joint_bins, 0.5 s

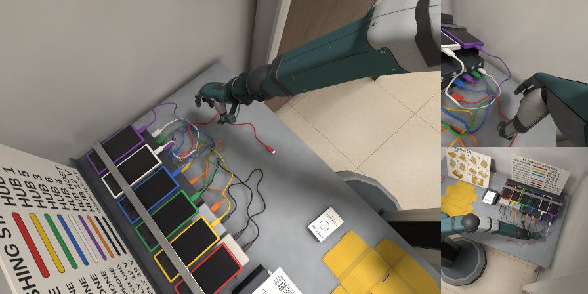R joints -27 73 68 -2 25, 694 351 96, -1 28 -96, 99 12 2, 48, tips 15 5 122, 15 93 125, 6 43 74. Torso joints 814. Base. Camera 415 501 719, 27 -16 -95, -64 -77 -5

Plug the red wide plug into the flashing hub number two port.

133 148 126 91 181 42 129 144 119 129 113 118 128 128 128 128 128 128 128
